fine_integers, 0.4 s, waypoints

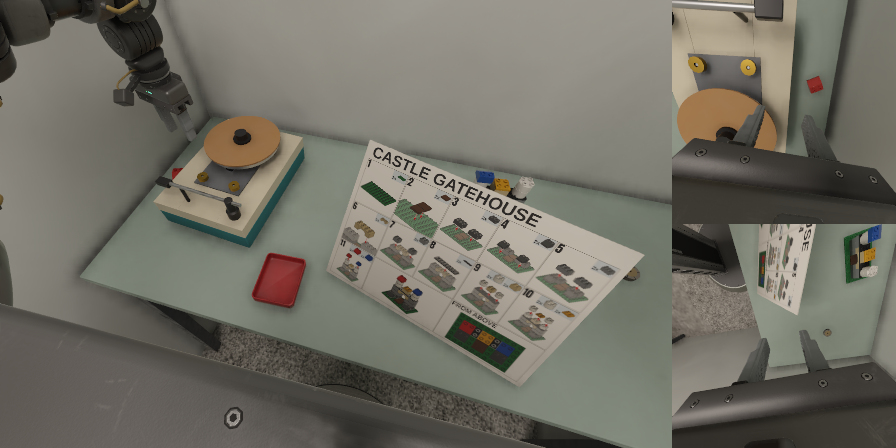R 379 -329 405, 0 0 -100, 100 2 0, 43. L 602 492 171, 0 0 -100, 30 95 0, 52. Base. Camera 120 16 626, 56 13 -82, 23 -97 0
37927,-32948,40522,-22029,-22388,-23,4268,60229,49189,17057,-4723,-31031,62,5232,0,0,0

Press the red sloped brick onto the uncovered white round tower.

37922,-32957,40523,-22029,-22388,-19,4268,60252,54294,14600,3442,-31251,-38,5532,-2,0,3
